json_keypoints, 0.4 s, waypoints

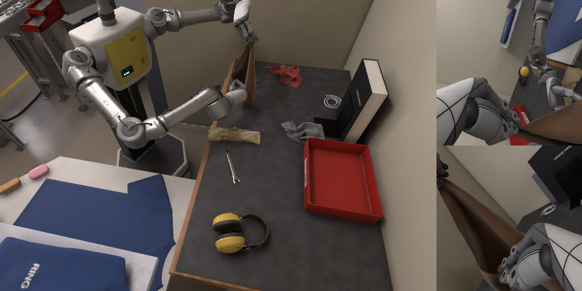R 599 205 1072, -62 76 -21, 77 63 0, 0, tips 17 42 135, 26 51 135, 6 51 135, -11 51 131. L 630 243 1276, 59 4 -81, -24 96 -13, 0, tips 18 -46 134, 29 -53 135, 6 -53 136, -11 -52 132. Base. Camera 1083 -641 1820, -36 51 -78, 82 57 -1
{"right": {"points": [673.7, 114.3, 1097.0, 591.7, 198.8, 1071.7, 607.2, 211.4, 1071.7], "thumb": [17.1, 42.4, 135.3], "index": [25.9, 51.4, 134.8], "middle": [6.0, 50.9, 135.2], "ring": [-11.3, 51.3, 131.4]}, "left": {"points": [560.1, 239.0, 1373.3, 628.0, 252.9, 1274.8, 632.8, 233.7, 1277.4], "thumb": [17.7, -45.9, 134.4], "index": [28.6, -52.6, 135.2], "middle": [6.1, -52.9, 136.3], "ring": [-11.4, -51.5, 131.7]}, "base": [0.0, 0.0, 0.000]}

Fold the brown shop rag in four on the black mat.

{"right": {"points": [673.6, 114.5, 1097.1, 591.7, 198.9, 1071.7, 607.1, 211.6, 1071.8], "thumb": [20.1, 69.3, 123.4], "index": [20.9, 38.8, 129.6], "middle": [5.9, 44.1, 131.5], "ring": [-11.3, 52.0, 131.4]}, "left": {"points": [560.0, 239.0, 1373.3, 627.9, 253.0, 1274.9, 632.7, 233.7, 1277.5], "thumb": [20.4, -68.9, 124.0], "index": [21.4, -39.1, 129.7], "middle": [5.6, -44.3, 131.8], "ring": [-11.4, -51.9, 131.7]}, "base": [-0.1, 0.1, 0.000]}
